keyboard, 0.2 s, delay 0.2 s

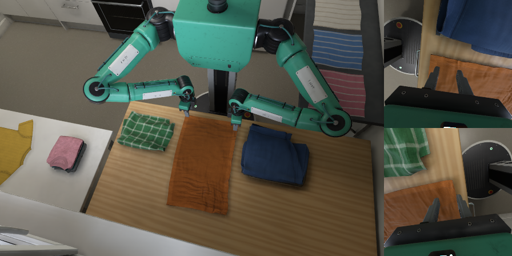R -123 1116 638, -1 100 -7, 28 7 96, 40. L 116 1116 549, -1 100 -9, -19 -9 -98, 40. Base. Camera 1984, -9 90 43, 100 9 0

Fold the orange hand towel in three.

R> a2 f13 w2 q1 L> f13 w8 e1
